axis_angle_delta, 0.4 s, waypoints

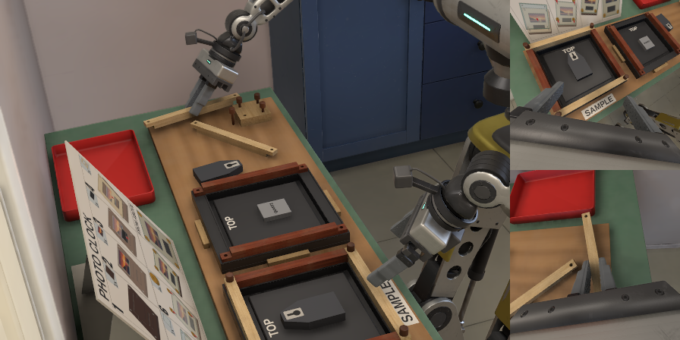R 471 -528 46, 64 6 -77, 9 -100 0, 16. L 388 213 143, 45 -46 -77, -71 -71 0, 110. Base. Camera 872 1083 955, -26 -79 -55, -93 36 -8

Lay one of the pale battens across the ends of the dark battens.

right position: 0.6 2.3 5.3; rotation: -0.01 0.01 1.00 4.5; gripper: 0.0
left position: 0.0 0.0 0.0
base: 0.0 0.0 0.0
